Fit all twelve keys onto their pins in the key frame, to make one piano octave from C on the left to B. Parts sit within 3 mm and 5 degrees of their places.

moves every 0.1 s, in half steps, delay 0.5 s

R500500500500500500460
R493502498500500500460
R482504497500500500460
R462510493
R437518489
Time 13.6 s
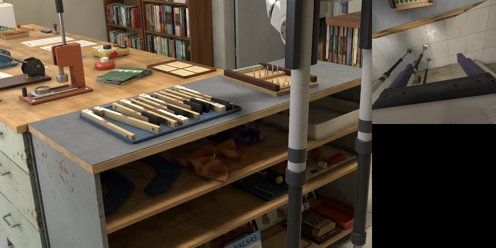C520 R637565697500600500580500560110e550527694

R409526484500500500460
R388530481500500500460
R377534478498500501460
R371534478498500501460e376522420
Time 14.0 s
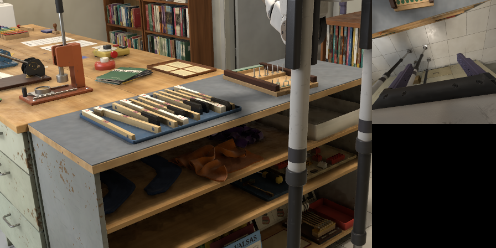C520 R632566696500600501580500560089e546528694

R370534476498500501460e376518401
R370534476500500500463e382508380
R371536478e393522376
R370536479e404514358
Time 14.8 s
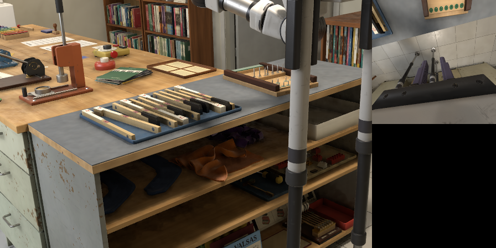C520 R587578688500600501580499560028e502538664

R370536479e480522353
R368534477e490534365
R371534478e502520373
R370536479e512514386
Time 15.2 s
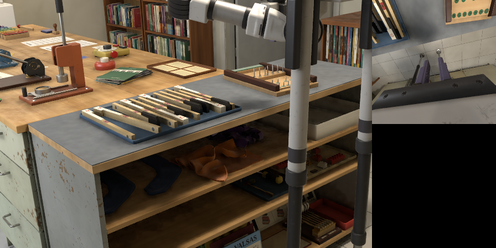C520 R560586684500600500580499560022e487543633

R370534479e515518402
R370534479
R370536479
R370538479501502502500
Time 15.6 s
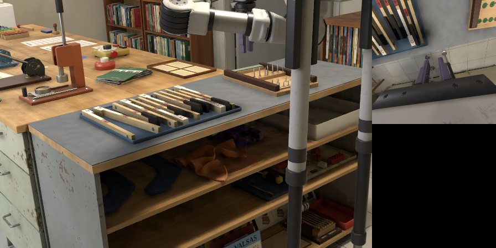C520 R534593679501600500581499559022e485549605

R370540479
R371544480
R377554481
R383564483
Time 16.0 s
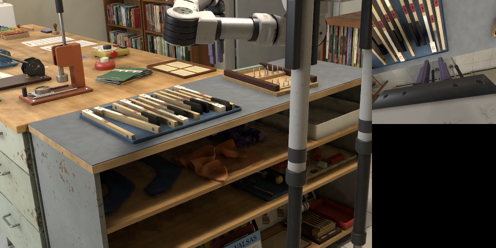C520 R508600674501600500581500559022e488555588

R405572485
R431574491
R459562496
R482542500
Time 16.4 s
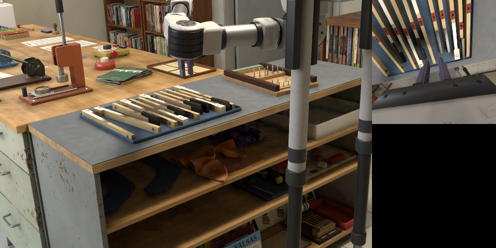C520 R483609669501600500581499558022e490561581

R494522502
R500512503
R500506503
hold
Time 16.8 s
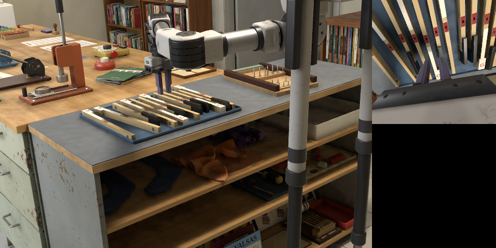C520 R467623667501600500581499558022e490568580

hold
R500502500
R495510504
R491522505498498501500
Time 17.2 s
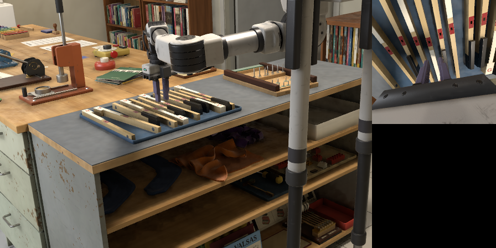C520 R467627667500600500581500558022e490569580

R494538505
R497548503500496500500
R498542501
R500530500
R500516500
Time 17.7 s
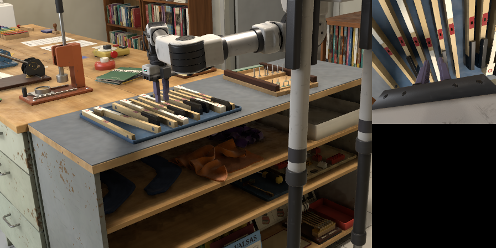C520 R466628667500600500581500558022e490570581

R499510498498500501478
hold
hold
hold
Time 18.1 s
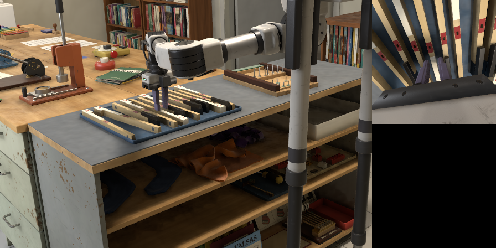C520 R465636668500600500580500560022e490574582

hold
hold
R500498500
R500488500
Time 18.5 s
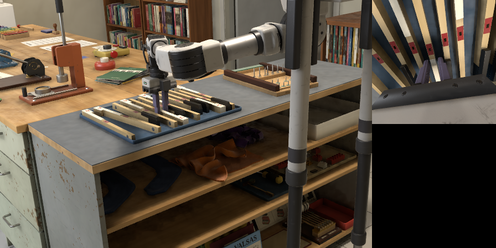C520 R465638668499600499580501560022e490574582

R501472502
R501444502e499478496
R507420505e497470500
R532410525e492462512
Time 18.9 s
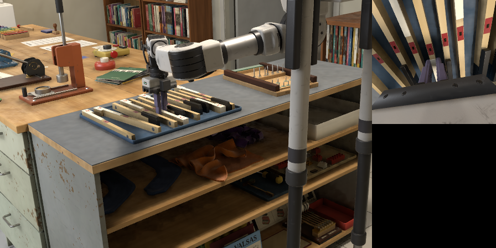C520 R465638668499600499580501560012e490574582

R565416550500502500500
R593446573
R604474582500504500500
R611494586502504499500
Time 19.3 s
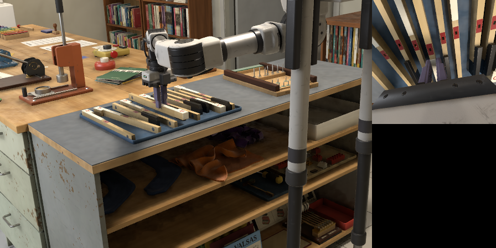C520 R466628668499600499580501560012e490570582

R612496588502506499500
R613498587
R613500587500506500500e490504607
R613502587
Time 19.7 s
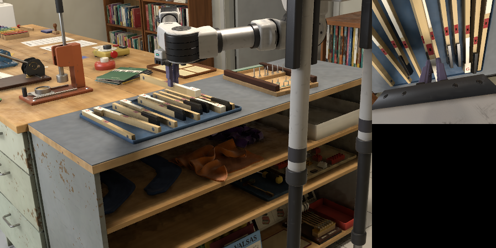C520 R482616681499600499581501559012e486564592

R613500587502506499500
R612498588
R612498588502506499500
R612500588
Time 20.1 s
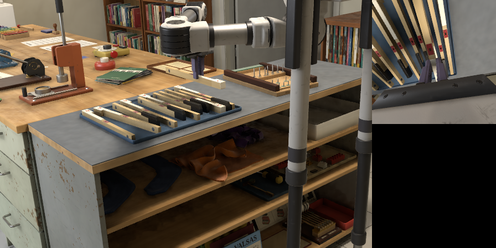C520 R505616698499600499583501556012e483563612

R612500585500504500500
R612500585500504500500e552506622
R608500583e562506616
R596506576
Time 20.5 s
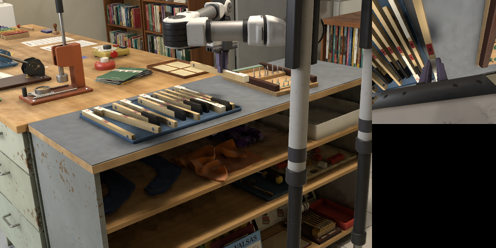C520 R527616716499600499584501554012e486562637

R578508562
R551512540
R527512522
R509510508
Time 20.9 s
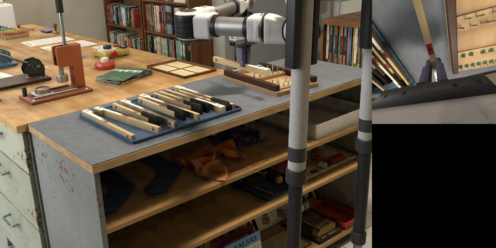C520 R550616733500600498586501551012e497562662

R503506503
R501504502
hold
hold
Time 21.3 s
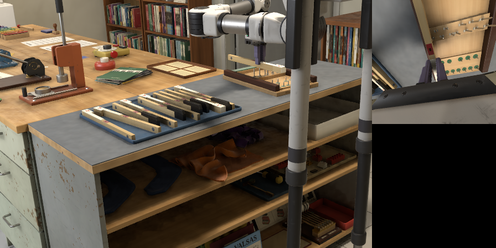C520 R562618743499600499586501551012e505563674

hold
R497500503
R494504505
R492506509
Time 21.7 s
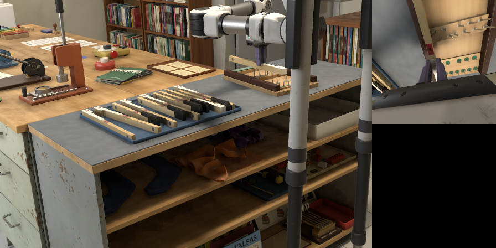C520 R562619743500600499586501551012e506563674

R494506508
R497508505
R498510501
R500512500
R499512498
hold
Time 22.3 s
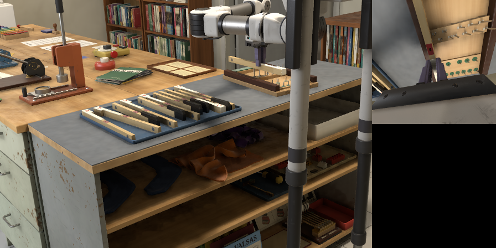C520 R561620744500600499586501551012e506564674

hold
hold
R500506500
R499514498
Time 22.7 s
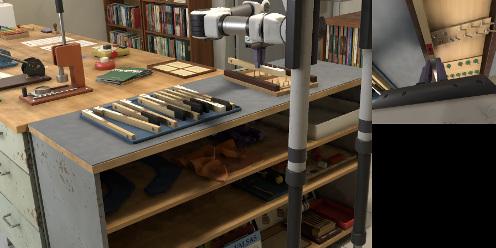C520 R561622745500600499586501551012e506565675

R499522498
R498524501
R498522501
R500518500
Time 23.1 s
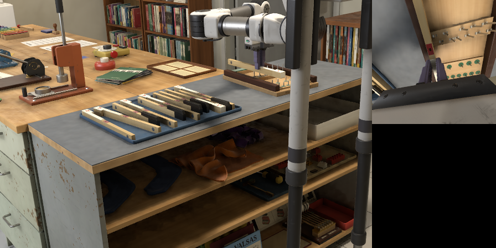C520 R561623745500600499586501551012e506565674

R499514498
R499510498500500500510
R499504498500500500504
hold
